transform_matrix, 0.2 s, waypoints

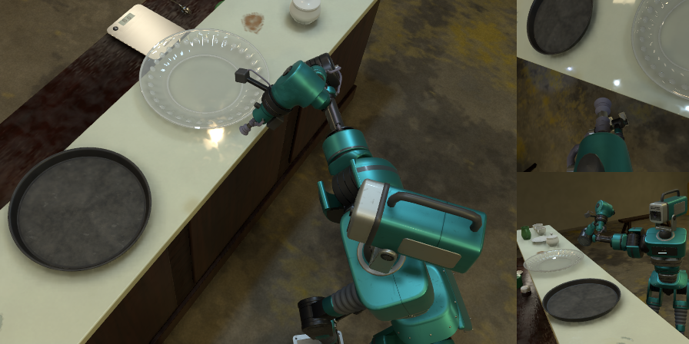R 306 -314 1197, 59 1 -81, -23 -96 -18, 40. Camera 476 411 2251, -15 -50 -85, -98 18 6
matrix: 0.772 -0.232 0.592 0.306 -0.295 -0.955 0.010 -0.314 0.563 -0.182 -0.806 1.197; gripper: 0.040

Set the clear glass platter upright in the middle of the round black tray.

matrix: 0.684 -0.348 0.641 0.307 -0.431 -0.902 -0.030 -0.366 0.589 -0.256 -0.767 1.188
